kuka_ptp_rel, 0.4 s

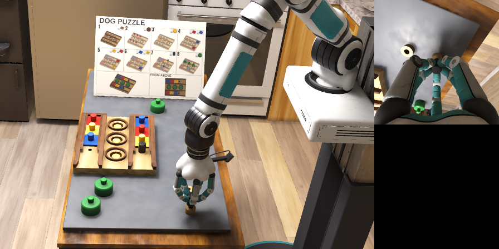R joints -31 41 111 -1 27 -22, 477 249 76, 0 -1 -100, 60 80 0, 18, tips 0 -17 146, 16 -5 146, 10 14 147, -10 14 146, -17 -6 146. Torso joints 839. Base. Camera 668 1356 1033, -12 -83 -54, -99 8 9

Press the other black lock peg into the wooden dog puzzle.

PTP_REL {A1 5.47, A2 -3.35, A3 -2.56, A4 0.15, A5 5.90, A6 -5.64}
GRIP(2.4)
SET_thumb({thumb_x 0.0, thumb_y 4.3, thumb_z -3.3})
SET_index({index_x -5.5, index_y 1.2, index_z -3.9})
SET_middle({middle_x -3.7, middle_y -4.9, middle_z -4.9})
SET_ring({ring_x 3.3, ring_y -5.4, ring_z -4.9})
SET_little({little_x 5.6, little_y 1.9, little_z -3.8})
